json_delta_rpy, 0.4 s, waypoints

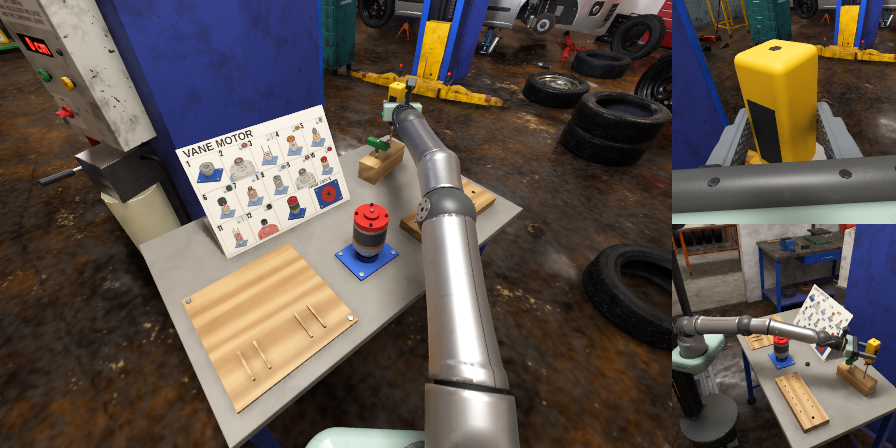R 991 -2 220, 98 6 -18, 6 -100 0, 55. Base. Head 2 45. Camera 14 153 645, 70 3 -71, 4 -100 0

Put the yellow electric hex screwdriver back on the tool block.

{"arm": {"position": {"x": -0.8, "y": -0.5, "z": -6.2}, "rotation": {"roll": 0.4, "pitch": 0.0, "yaw": 0.0}, "grip": 0.41}, "head": {"pan": -0.1, "tilt": 0.0}}
